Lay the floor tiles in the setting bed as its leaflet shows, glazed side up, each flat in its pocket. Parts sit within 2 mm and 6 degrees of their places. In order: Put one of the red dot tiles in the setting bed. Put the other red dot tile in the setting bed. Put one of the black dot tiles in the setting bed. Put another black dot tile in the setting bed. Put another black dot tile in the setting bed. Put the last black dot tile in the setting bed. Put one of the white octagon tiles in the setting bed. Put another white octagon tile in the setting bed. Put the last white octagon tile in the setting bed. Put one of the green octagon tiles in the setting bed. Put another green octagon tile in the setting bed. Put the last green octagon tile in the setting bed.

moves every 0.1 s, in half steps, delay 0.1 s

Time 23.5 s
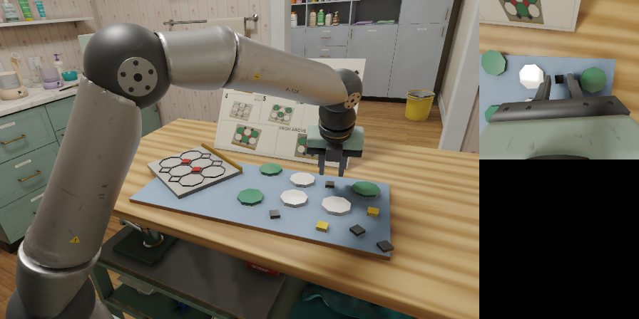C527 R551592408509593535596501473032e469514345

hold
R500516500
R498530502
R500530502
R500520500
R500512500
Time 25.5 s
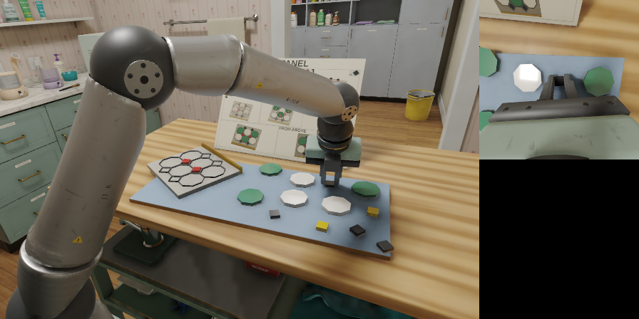C527 R551597409509594534596500473019e470515345

R471462516
R447462531500498500500
R423468543500496500500
R412474548
R409482551500496500500
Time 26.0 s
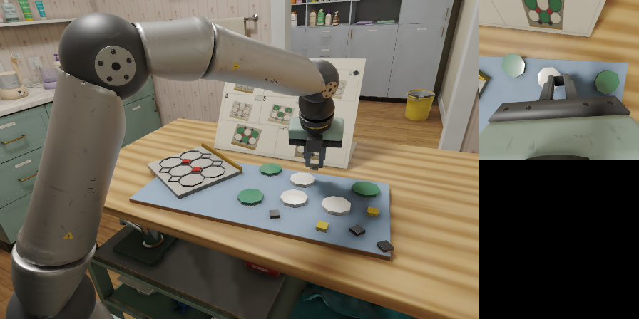C527 R539587415509593535597500474019e461511345

R409488551
R409492551500496500500
R409496551500496500500
R409498551500496502500
R408500551500496502500
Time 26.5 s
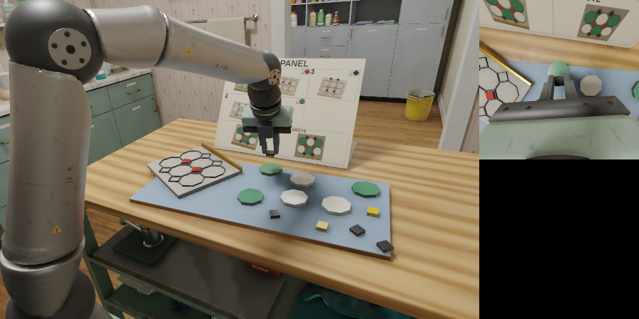C527 R514584429508593535597500477019e448506346

R409502551502496500500
R409504551502496500500
R409506551500496500500
R409510551500496500500
R412514550500496500500
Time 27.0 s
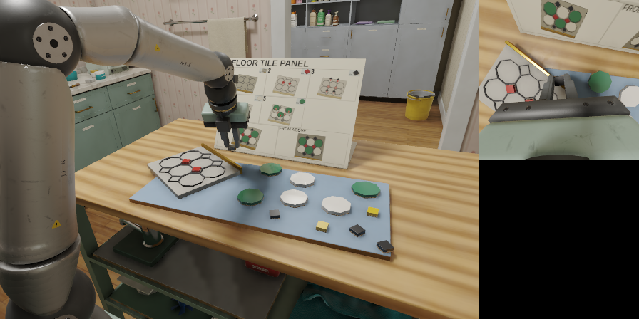C527 R489585443507593535598500481019e441505347

R427516542500496500500
R445518532
R467518517
R485514508
R496506501
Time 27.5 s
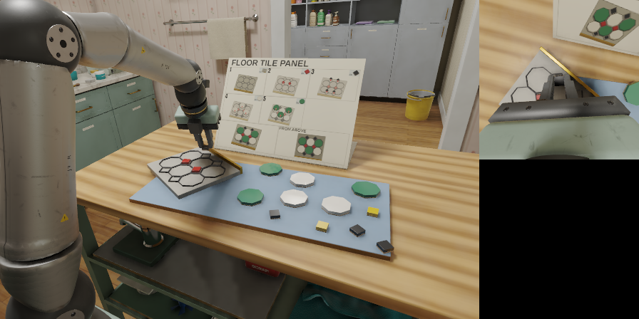C527 R471589453506593535599500483019e440506351

hold
R500500500
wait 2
R500512500
R498522500
R498520500
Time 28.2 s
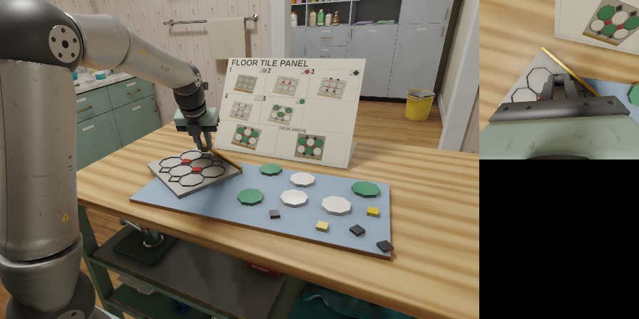C527 R471591453506593535599500483019e440506351

R500512498
R500508500
R500506500500500500510
R500502500500500500506
hold
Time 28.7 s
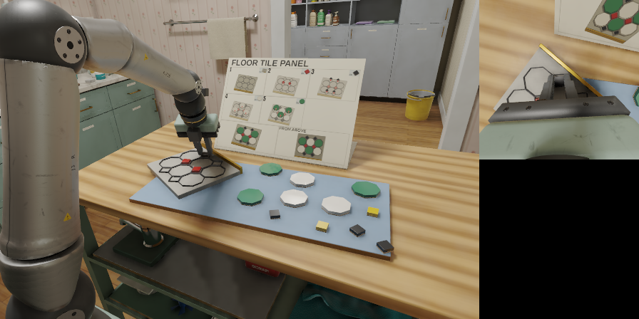C527 R471595453506593535599500483025e440506352

hold
hold
hold
R500488500
R503478496500500500507
R515472484500504500500
